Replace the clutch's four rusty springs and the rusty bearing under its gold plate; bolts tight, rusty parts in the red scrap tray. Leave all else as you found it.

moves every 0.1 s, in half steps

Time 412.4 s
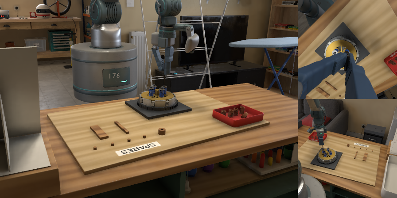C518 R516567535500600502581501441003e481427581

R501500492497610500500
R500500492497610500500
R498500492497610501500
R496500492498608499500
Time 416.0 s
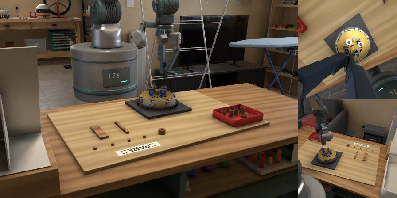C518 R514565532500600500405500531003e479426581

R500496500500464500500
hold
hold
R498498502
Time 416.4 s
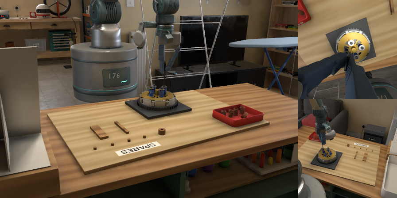C518 R514565532500600500401500516003e479426581

hold
R498500502
R498504502
R498508502
R498508502
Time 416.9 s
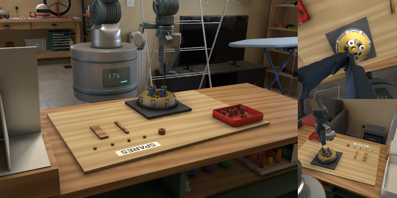C518 R514566532500600500401500516003e479427580

R498506502
hold
hold
R498502502500526500500
R496502503500556500500
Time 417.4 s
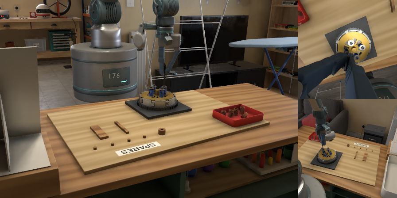C518 R514567532500600500403500523003e480427580

R495502505500582500500
R494502507500600500500
R495502507500608500500
R497502508500608500500
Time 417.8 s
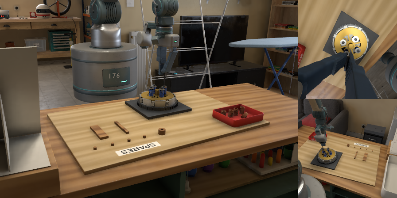C518 R513567533500600500440500580003e479426580

R498502509501608498500
R498502508501608498500
R500500508500608498500
R502500508500608498500
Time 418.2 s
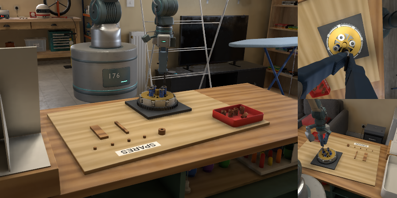C518 R513567534499600500517500599003e479426581

R503500508500608498500
R504500505499608498500
R507500503499608498500
R507500501500610497500
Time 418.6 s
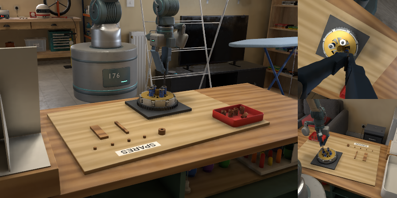C518 R514567536499600500583501556003e480426581

R507500500499610497500
R507500499499608497500
R507500497498608498500
R506500496498610498500
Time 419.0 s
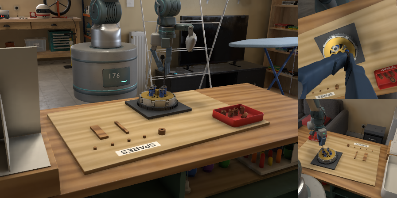C518 R515567536499600501597501477003e481427581

R505500495498608498500
R504500494497606499500
R502500493497608500500
R501500493499608499500
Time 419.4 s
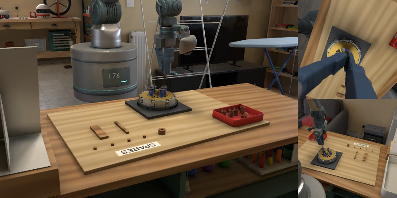C518 R517567534499600501551501414003e481427581

R498500492498608499500
R496500492498610499500
R495500493498610500500
R494500494498606500500
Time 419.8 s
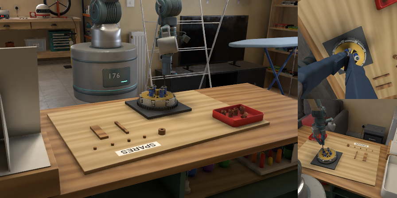C518 R516567533500600501472501404003e481427580

R494500495498586501500
R495498498498560501500
R497492500500526500500
R498486501500490500500
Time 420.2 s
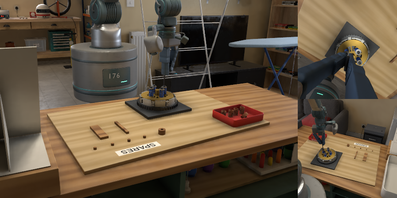C518 R516567532500600500433500426003e481427580

R500486503500446500500
R501492504498412501500
R501496506500396500500
R501498508500392500500
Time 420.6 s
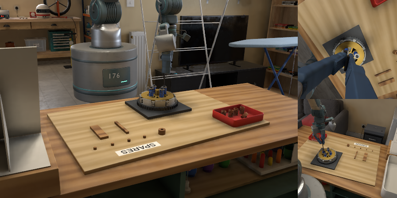C518 R516565533500600500484500401003e480426581

R499498508500390500500
R498498508500390500500
R496498509500390500500
R496498509500388500500
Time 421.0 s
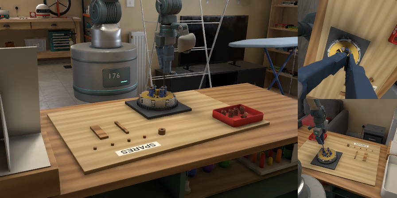C518 R516566534500600500562500422003e480426582

R494496508500388500500
R494498505500388500500
R493498504500390500500
R490498503502390501500
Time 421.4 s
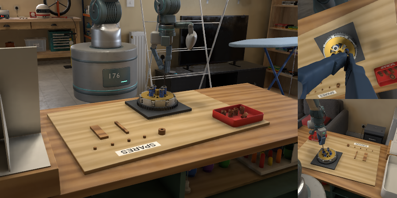C518 R515566535500600500600500494003e480425583

R490498501502390502500
R492498499500390500500
R492498499500388500500
R492498497499386502500
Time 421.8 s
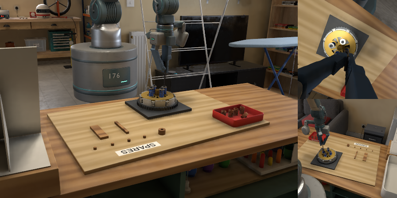C518 R514565535500600500571500571003e479425582

R493498496499388501500
R495498496500390500500
R496496495500390500500
R497498494500388502500
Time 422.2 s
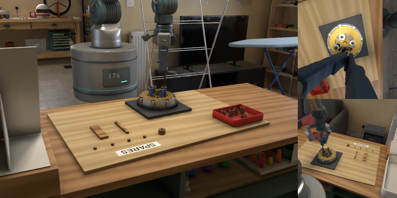C518 R513565534500600500494500600003e478425582

R500498494500388502500
R502498494500390500500
R502496496500388500500
R503496497500392500500
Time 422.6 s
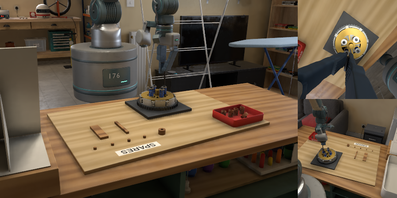C518 R513565532500600500421500562003e479426581

R503498498498410501500
R502498499498436501500
R501498502499466498500
R500496502500488498500
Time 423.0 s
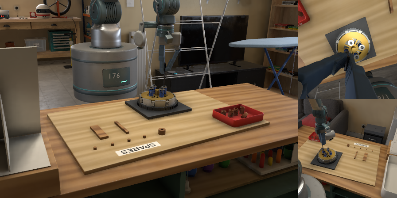C518 R514566532500600500401500516003e479426581

hold
hold
R498500500
R498504500
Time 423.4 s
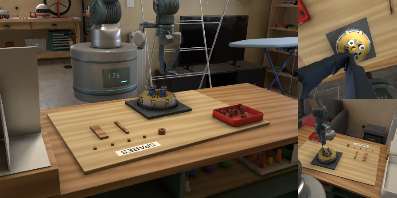C518 R514566532500600500401500516003e479426581

R498508502
R498510502
hold
hold
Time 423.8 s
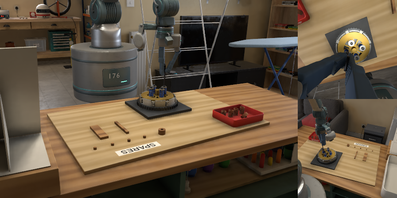C518 R514567532500600500401500516003e480427580

R496502503500526500500
R496502503500558500500
R495502505500584500500
R494502507500600500500
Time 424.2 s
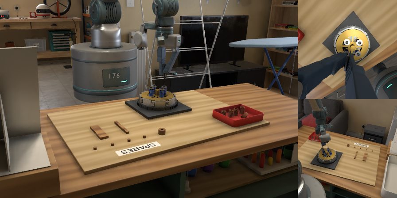C518 R513567532500600500419500559003e480427580

R495502507500606500500
R497502508501606499500
R498502509501608498500
R500502509501610498500
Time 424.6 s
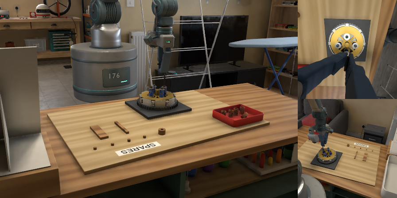C518 R513567534500600500487500599003e479426580

R502500509500610498500
R504500508500608498500
R505500507500608498500
R507500506499610498500
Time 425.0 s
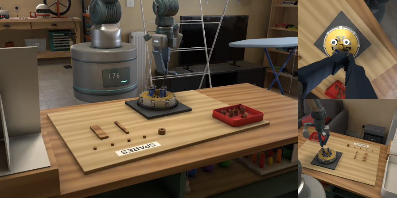C518 R513567535499600500563501578003e480426581

R507500503499608498500
R507500501500606497500
R507500500498608496500
R507500499497610497500
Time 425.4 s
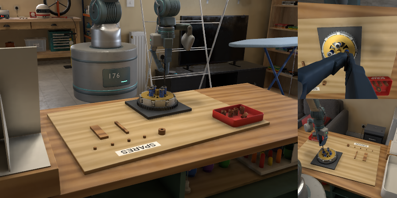C518 R515567536499600501600501508003e481426581

R507500497498610498500
R506500496498608498500
R505500495498608498500
R504500494497610499500
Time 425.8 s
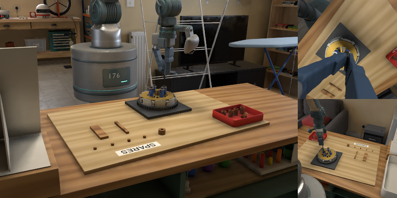C518 R516567535499600501574501433003e481427581

R503500493499610498500
R501500493499608499500
R500500493498608499500
R498500493498608499500
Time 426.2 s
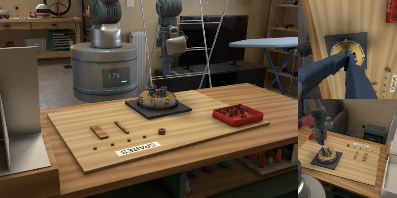C518 R517567533500600501503501400003e481427580

R497500494498608500500
R496500494498606500500
R495500495498588499500
R496498497497562499500
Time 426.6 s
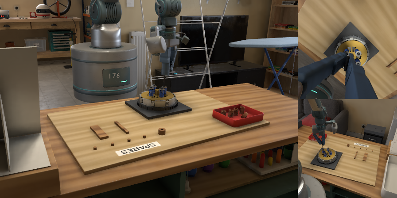C518 R516567532500600500438501422003e481428580

R497492500498526501500
R500486500500490500500
R500486503500446500500
R499494506499412498500
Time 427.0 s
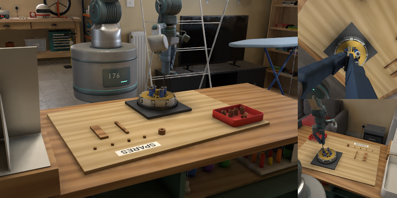C518 R516566532500600500455500410003e480427580

R502498508500396500500
R501496508500392500500
R499496508500390500500
R498498508500390500500
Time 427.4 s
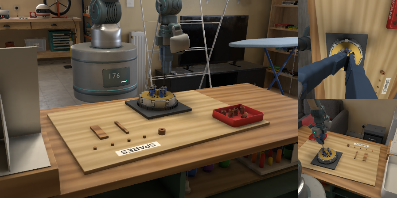C518 R517566534500600500535500406003e480426581

R495498509500388500500
R495498509500388500500
R494498508500388500500
R494498505500390500500
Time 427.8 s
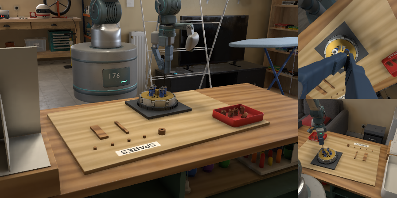C518 R516566535500600500593500464003e480426582

R493498504500390500500
R490498503501390502500
R490498500500390502500
R492496501500388500500
